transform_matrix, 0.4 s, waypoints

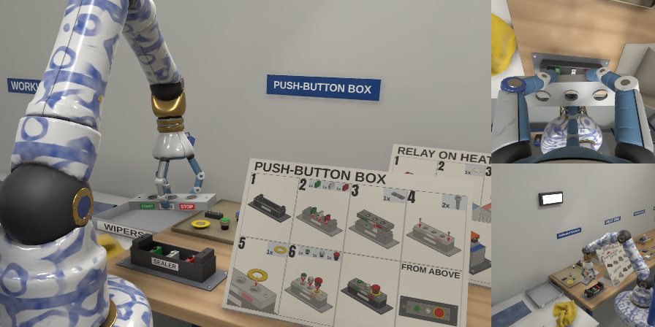R 500 45 156, -5 -11 -99, -49 -86 12, 63, tips 0 -36 145, 30 12 145, -44 24 147. Base. Camera -373 -411 468, 92 31 -23, 32 -95 3
matrix: 0.869 -0.493 -0.050 0.500 -0.495 -0.862 -0.107 0.045 0.010 0.117 -0.993 0.156; gripper: 0.063; thumb: 0.000 -0.036 0.145; index: 0.030 0.012 0.145; middle: -0.044 0.024 0.147
base: 0.000 0.000 0.000

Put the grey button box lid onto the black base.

matrix: 0.788 -0.610 -0.081 0.471 -0.612 -0.791 0.003 0.072 -0.066 0.047 -0.997 0.167; gripper: 0.048; thumb: 0.000 -0.030 0.144; index: 0.018 0.012 0.142; middle: -0.025 0.013 0.144
